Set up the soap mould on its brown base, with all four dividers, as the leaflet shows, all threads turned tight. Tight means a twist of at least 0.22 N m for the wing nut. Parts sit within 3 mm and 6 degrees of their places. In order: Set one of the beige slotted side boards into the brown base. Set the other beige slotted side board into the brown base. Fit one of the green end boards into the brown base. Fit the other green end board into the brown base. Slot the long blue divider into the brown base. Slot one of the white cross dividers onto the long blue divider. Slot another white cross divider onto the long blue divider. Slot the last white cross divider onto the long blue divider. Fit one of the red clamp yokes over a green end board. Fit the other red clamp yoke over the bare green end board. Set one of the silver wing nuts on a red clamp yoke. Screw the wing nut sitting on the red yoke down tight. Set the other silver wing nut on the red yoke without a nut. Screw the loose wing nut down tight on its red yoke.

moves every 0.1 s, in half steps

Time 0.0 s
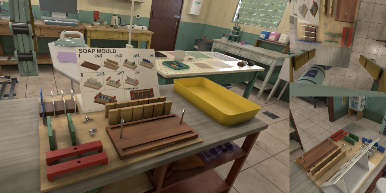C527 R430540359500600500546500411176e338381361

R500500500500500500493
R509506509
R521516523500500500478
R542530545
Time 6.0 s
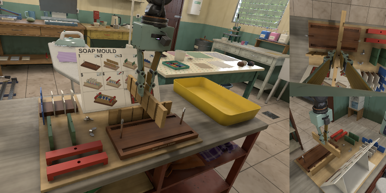C527 R507571408500600500407500464015e407428387

R524492469500576498500
R526492466500578498500
R526490468498578500500
R528490468500578500500
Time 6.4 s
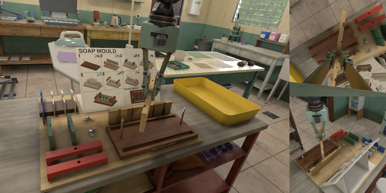C527 R512570402499600500401499515015e409430383

R530492468500578498500
R532494464500578498500
R537498461500576498500
R541504456498574500500
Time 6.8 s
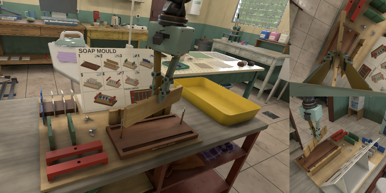C527 R519569394499600500426500568015e413434379

R544522452500560500500
R546546454500542498500
R534580465499520496500
R516600484
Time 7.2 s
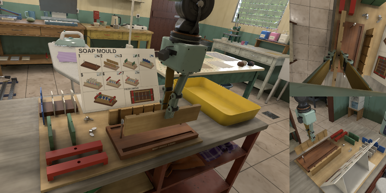C527 R528578385498600501453498588015e422445374

R503592496498500496500
R500564500
R498528502
R498508502
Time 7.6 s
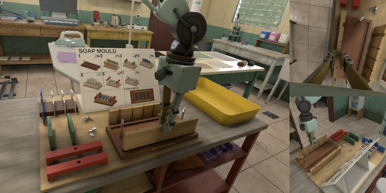C527 R528593384499600500453500588015e426451375

hold
hold
hold
R500500500
R500504500
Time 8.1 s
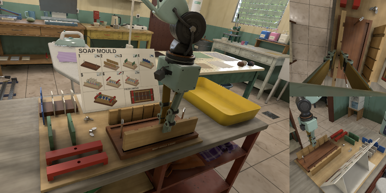C527 R528593384500600500453500588015e426450375

R500508498500502500500
R500508500
R500508500
R500508500
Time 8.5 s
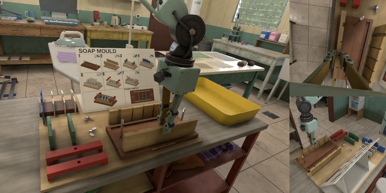C527 R528595384500600500454500589015e426451375

R500508500
R500508500
hold
hold
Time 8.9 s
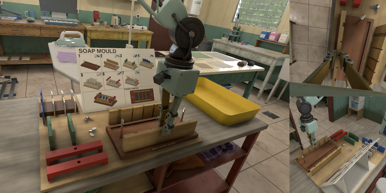C527 R528596384500600500454500589015e427452375

R500504500500500500518
hold
hold
R500502500
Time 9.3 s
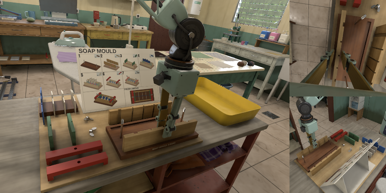C527 R528597384500600500454500589034e427452375

hold
hold
R500496500
R500476500
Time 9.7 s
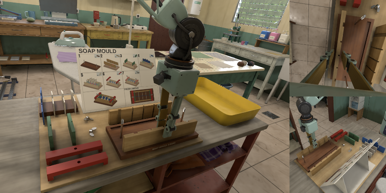C527 R528596384500600500454500589034e427452375

R498454502
R494442515
R484444534
R470462566
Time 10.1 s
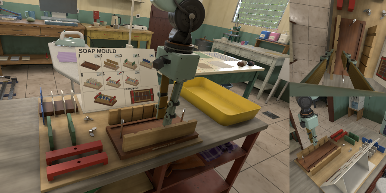C527 R526584389500600500454500589034e423446376

R458480592
R451500607
R450510609
R451516607
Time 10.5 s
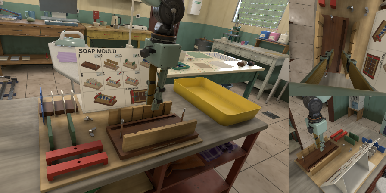C527 R515585412500600499454501589034e416440389

R454522599502498502500
R465526575
R478526547
R491518521
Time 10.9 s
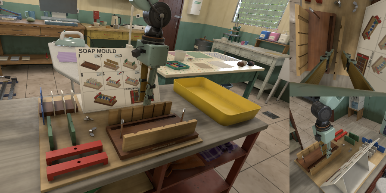C527 R509589426500600499453501588034e414440399

hold
hold
hold
R500512500
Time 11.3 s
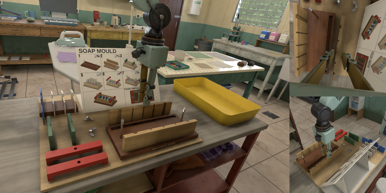C527 R509590426500600500453500588034e414440399

R500526500
R500534500
R500532500
R498528500
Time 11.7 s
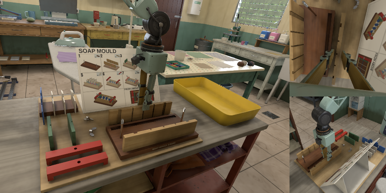C527 R509597426499600500453500588034e416443399

R500526500
R500516500
hold
hold
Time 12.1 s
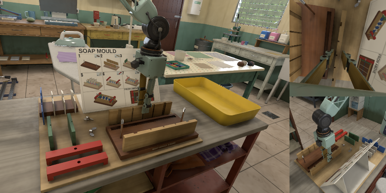C527 R509600426500600500453500588034e418445400

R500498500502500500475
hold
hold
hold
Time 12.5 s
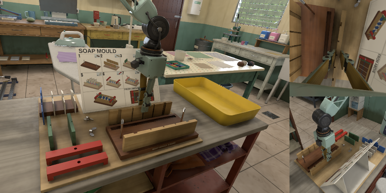C527 R509600426500600501453499588021e418445399

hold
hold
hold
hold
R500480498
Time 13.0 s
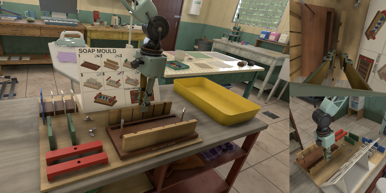C527 R509600426499600501453499588015e418445399

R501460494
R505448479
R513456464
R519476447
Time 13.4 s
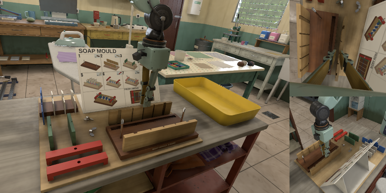C527 R510590421500600501453499588016e415440396

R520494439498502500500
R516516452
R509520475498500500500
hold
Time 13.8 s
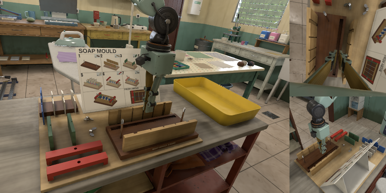C527 R513592412499600501453499589007e418442391

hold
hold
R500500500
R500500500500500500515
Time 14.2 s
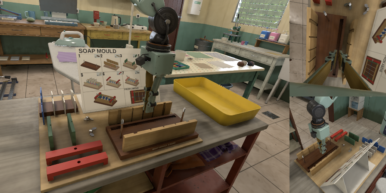C527 R513592412500600500453500588007e418442391

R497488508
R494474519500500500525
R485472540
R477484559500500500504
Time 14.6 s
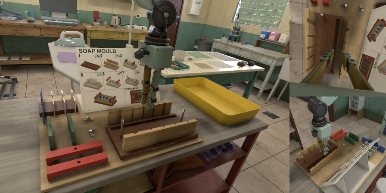C527 R511587419500600500453500589034e415439393

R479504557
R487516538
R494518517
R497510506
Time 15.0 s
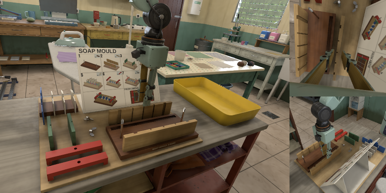C527 R509590426500600500453500588034e414440398

hold
hold
R500514500
R500526500
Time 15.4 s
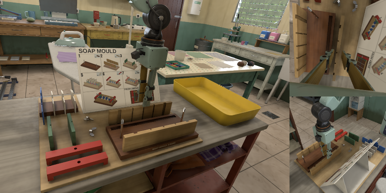C527 R508592426500600500453500588034e414440398

R502534500500498500500
R500530500
R500528500
R500526500
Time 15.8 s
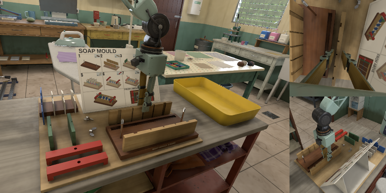C527 R509598426500600500453500588034e417444399

R500516500
hold
hold
R500500500500500500474
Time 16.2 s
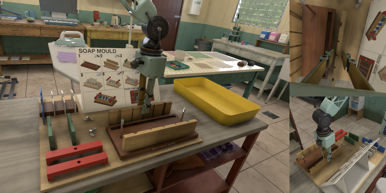C527 R509600426500600500453500588034e417445399

hold
hold
hold
hold
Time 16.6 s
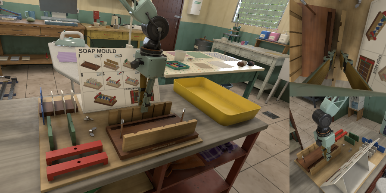C527 R508600426500600500453500588015e418445399

hold
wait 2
R502480500
R503460496
R506446481
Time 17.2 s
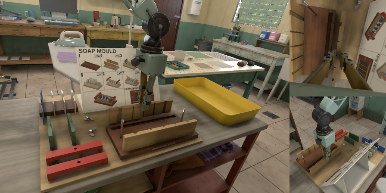C527 R509596425500600500453500588015e416443399

R511454464
R517472447
R520494439500502500500
R518516453500502500500
